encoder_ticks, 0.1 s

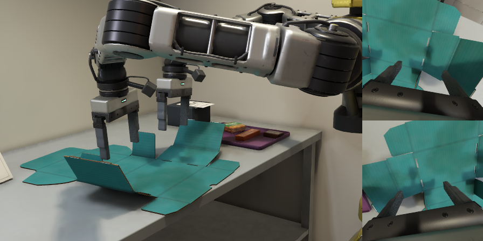R joints 100 21 -107 78 105 -75 52, 514 -72 110, 0 10 -99, -2 99 10, 100. L joints 105 33 -113 84 108 -73 47, 512 159 110, 1 -9 -100, -2 100 -9, 100. Torso joints 348. Base. Camera -148 971 406, 51 -83 -23, -86 -52 -3
3187,2289,835,2932,3248,1197,2643,100,3238,2425,761,3002,3273,1222,2579,100,348,0,0,2048

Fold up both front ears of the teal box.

3218,2360,818,3103,3226,1213,2733,100,3276,2505,738,3168,3240,1237,2662,100,347,0,0,2048
